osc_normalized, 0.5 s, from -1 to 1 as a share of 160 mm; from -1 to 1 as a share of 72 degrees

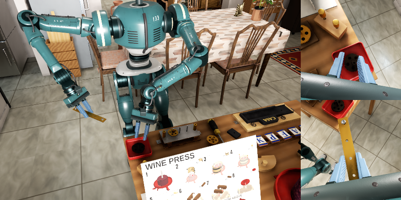R 338 -351 147, 35 37 -86, 71 -70 -1, 24. L 521 -132 106, 41 -31 -86, -61 -79 -1, 31. Base. Camera 1154 -261 816, -76 21 -61, 28 96 -1

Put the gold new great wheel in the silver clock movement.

[0.000, 0.000, 0.000, 0.000, 0.000, 0.000, 0.99, 0.534, 0.391, 0.026, -0.018, -0.035, 0.131, 0.39, 0.000, 0.000, 0.000]
